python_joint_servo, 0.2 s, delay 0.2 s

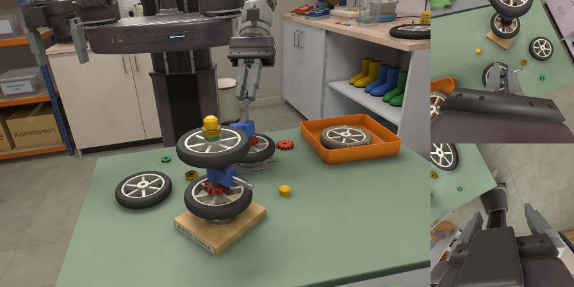R joints -6 5 21 121 0 33 7, 349 -156 261, 0 0 -100, 0 -100 0, 94. L joints 30 0 63 111 133 37 6, 393 267 172, 64 -14 -76, -22 -97 -1, 16. Torso joints 784. Camera 1057 308 394, -88 -16 -45, -13 99 -9
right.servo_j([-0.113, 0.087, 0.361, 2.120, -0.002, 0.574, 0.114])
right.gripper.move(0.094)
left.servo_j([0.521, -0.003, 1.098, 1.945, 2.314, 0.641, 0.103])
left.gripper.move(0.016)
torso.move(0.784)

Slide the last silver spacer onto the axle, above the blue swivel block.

left.servo_j([0.520, 0.062, 1.173, 1.861, 2.365, 0.679, 0.038])
left.gripper.move(0.010)
